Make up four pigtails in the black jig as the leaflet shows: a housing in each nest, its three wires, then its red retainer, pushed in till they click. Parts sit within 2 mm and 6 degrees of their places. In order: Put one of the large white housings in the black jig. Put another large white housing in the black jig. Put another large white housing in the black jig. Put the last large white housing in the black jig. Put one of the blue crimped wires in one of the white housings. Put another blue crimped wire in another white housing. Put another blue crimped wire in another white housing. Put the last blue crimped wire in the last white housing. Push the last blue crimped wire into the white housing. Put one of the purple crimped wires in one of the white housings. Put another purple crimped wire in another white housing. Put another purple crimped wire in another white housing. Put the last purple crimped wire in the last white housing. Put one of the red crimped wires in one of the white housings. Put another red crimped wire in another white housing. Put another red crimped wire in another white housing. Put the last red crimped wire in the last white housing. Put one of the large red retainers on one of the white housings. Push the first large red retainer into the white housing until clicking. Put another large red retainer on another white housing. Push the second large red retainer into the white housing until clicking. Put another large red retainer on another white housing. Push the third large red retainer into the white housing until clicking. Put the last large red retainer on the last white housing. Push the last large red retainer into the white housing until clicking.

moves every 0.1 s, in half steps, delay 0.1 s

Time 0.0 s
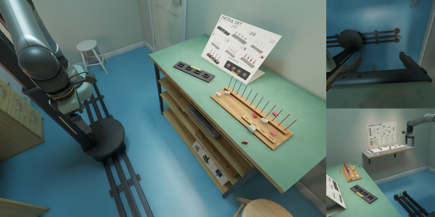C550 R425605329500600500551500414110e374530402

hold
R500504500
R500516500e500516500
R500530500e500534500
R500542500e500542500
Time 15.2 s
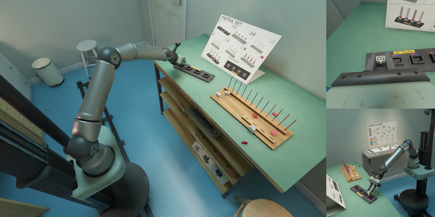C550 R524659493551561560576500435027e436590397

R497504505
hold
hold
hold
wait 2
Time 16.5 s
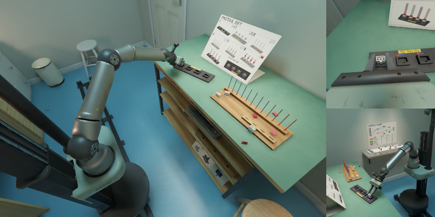C550 R524662494552561560576499435027e436591398

R500520500
R500512500
hold
hold
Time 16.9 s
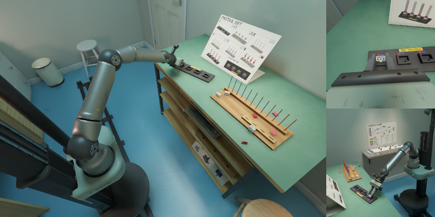C550 R524664494552561560576499435027e437591398

R500504500500500500510
R500502500500500500508
hold
hold
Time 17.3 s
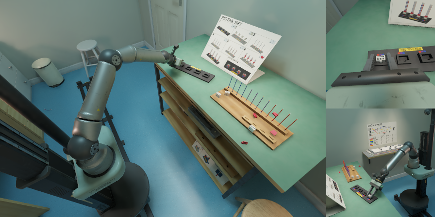C550 R524664494552561560576499435035e437591398

R500502500
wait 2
R496482491
R497466476498500502500
R515464449494502508500
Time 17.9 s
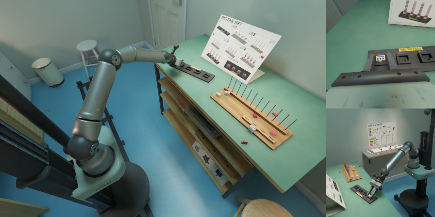C550 R523662493552561560576499435035e436588396

R541478425489504513503
R552482414487506515500
R554484412487506515500e521480475
R552488412487506515500e522486479
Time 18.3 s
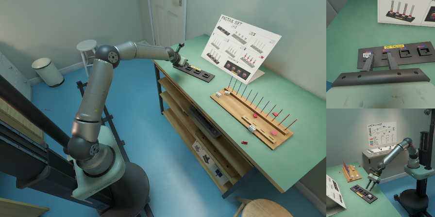C550 R531656476547570553574501433038e440581389

R554492412487508517500
R554496412486508518500
R554500412485506516500
R554500412485506516500
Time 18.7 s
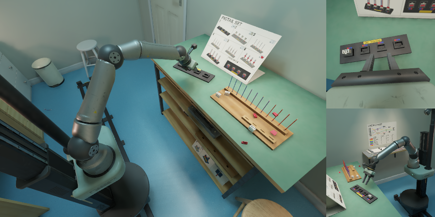C550 R543655457540581543570503429038e448580385

R554502410485508516500
R554506412485508516500
R554508412487508513500e544520488
R554514410487508513500e546526488
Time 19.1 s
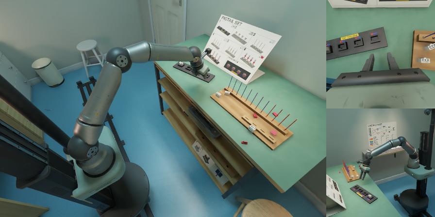C550 R555656437533589532565503424038e457583381

R552516412485508514500e552530484
R552518414485508514500e555534481
R547516420487506513500e553534480
R539514436490506510500
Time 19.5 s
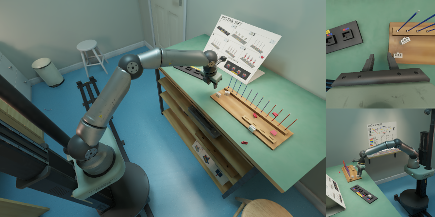C550 R566659418525595520561501420038e469590377

R527510457493504506500
R512504479497502503500
hold
R500498500
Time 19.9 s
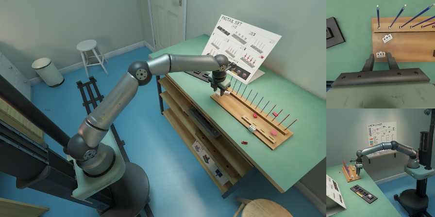C550 R571661409521597515559500419038e473593375

hold
R500500500
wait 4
R502516502
R503532503
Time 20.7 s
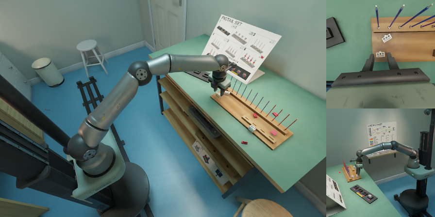C550 R571661409521597515558500419038e473593375

R503536503
R503526503
R502514502
hold
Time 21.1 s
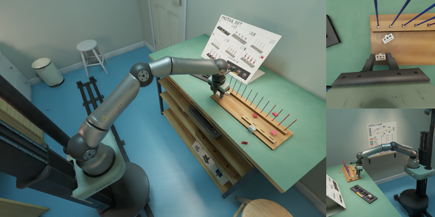C550 R572668410521597515558500419038e474596376

hold
R500500500500498500463
hold
R500500500
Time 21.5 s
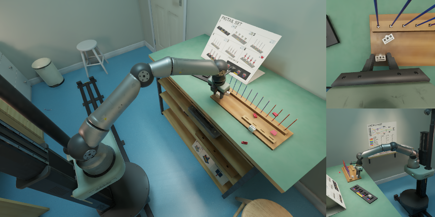C550 R572668410521597516559500419027e474596375

hold
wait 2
R498476498500502500500
R493456497500504500500
R484464504499516504500
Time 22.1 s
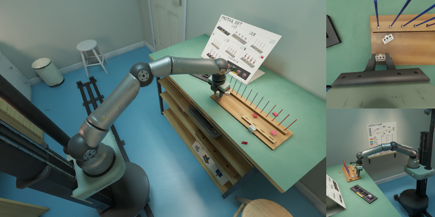C550 R571663410521597515558500419027e473593375

R478486511496528509500
R474498514496534511500
R474502514496534511500
R474506514496534509500
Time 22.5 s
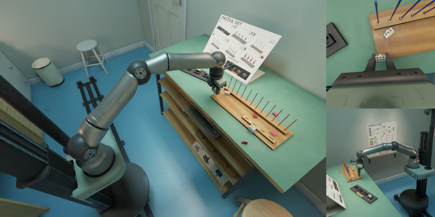C550 R566661413517598508537502407027e471595378

R473506516498536509500
R473504516499536506500
R474506514499536506500e484510522
R472506514499536504500
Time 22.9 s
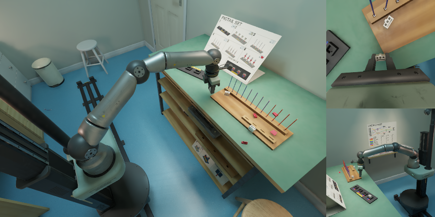C550 R560662416513599503510502401027e468597383

R475506516497536505500
R475504516497536505500
R475504516498536502500
R473504516498536500500
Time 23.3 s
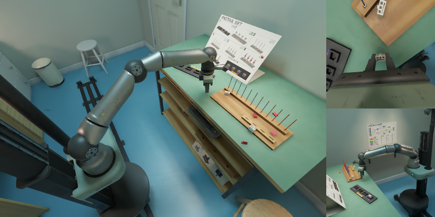C550 R554663420510599498482500402027e465598387

R473506516498536500500
R475506516498536500500
R473504516498536500500
R474504514498538498500
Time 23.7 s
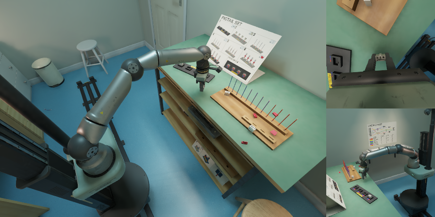C550 R548665423509599494455499411027e460599390

R475504516498536498500
R475504516498536498500
R473506516498536498500
R472506514495536497500
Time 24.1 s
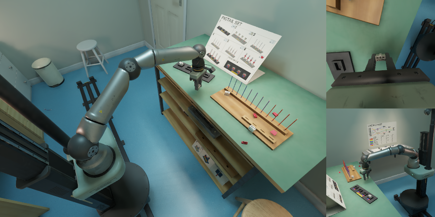C550 R543666427508599490432498427027e456600394

R474504514495536497500e480518521
R476504514495536495500
R476504514492536494500
R476504514490534494500
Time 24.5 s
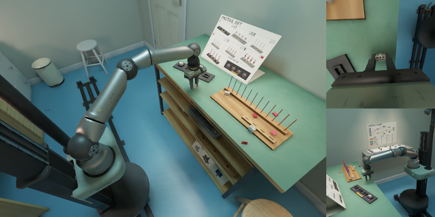C550 R537666430508598483414498449027e452604398

R476504514492534494500
R478506513492532494500
R482510510493528495500
R491516506495516497500
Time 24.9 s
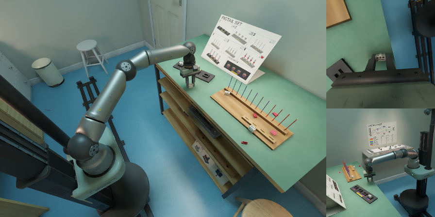C550 R532668432507597475404500471027e450608401

R496522501
R498514500
R500504500
hold
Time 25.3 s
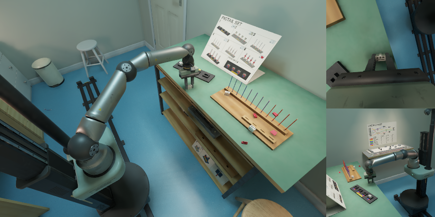C550 R532671433508596474404500473027e450610402

hold
R500500500500500500511
hold
hold
hold
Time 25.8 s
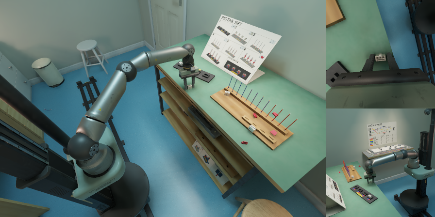C550 R532671433508596474404500473038e450610402

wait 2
R500480502502500502500
R499460504505500503500
R499464504514496507500
R501482504522490514504
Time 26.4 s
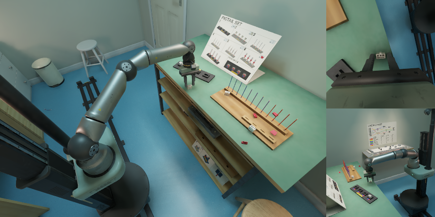C550 R532665433505598479404499471038e451606400

R502490500526488517500
R502494498528488516500
R502496498528488516500
R503496495529488518500
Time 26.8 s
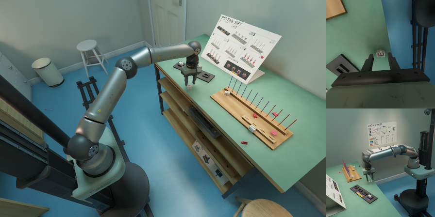C550 R532663433494600500408494462042e455599394

R505496495529488518500e529486473
R503496495527488519500
R502498498527488519500
R502496498529490518500
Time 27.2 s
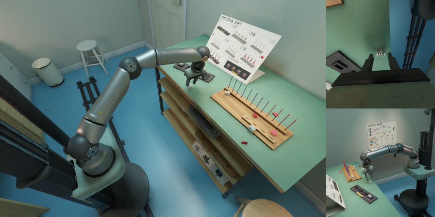C550 R533663432479596519413491452042e461596388

R500496498529490518500
R500498500528488516500
R500498500530490516500
R498498500530490516500
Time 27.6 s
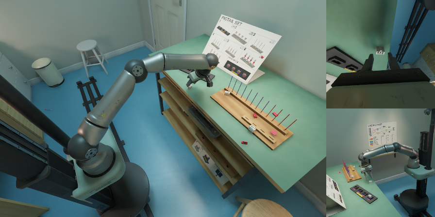C550 R533662432465586538418492443042e469596381

R500496500530490516500
R500496502530490516500
R500496500530490516500
R498496500528490514500
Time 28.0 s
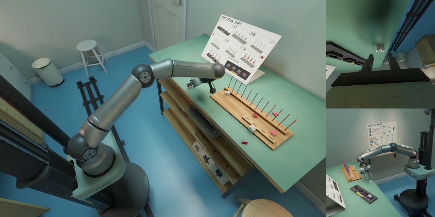C550 R533661432452571552424497435042e476599375

R500496498521492512500
R500498498514496507500
R500500500509498504500
hold
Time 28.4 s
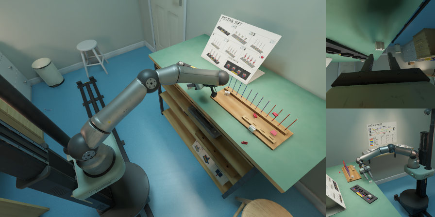C550 R532661432446561558427500432042e480602372

R500500500500500500500
hold
hold
hold
hold
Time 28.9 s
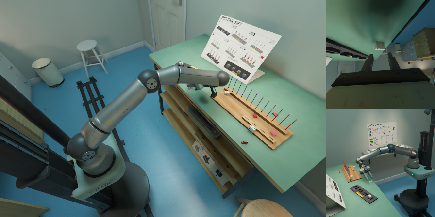C550 R532661432446561558427500432042e480602372

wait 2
R495514507e499510513
R490528512500498500500
R489532513
R494524508
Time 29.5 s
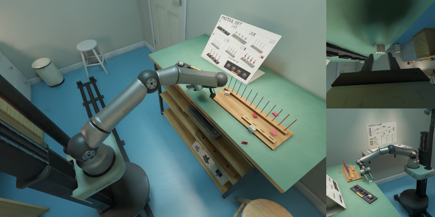C550 R531665434446561558427500431042e480604375

R497512505
R498504502
hold
R500500500500500500460
R500500500500500500460
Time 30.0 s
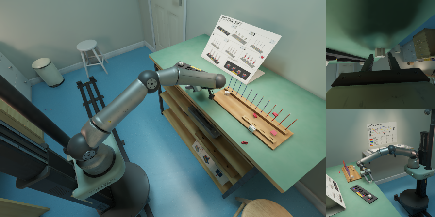C550 R530667435446561558427500431042e480605375

R500500500500500500470
hold
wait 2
R507478494
R511460493502502502500
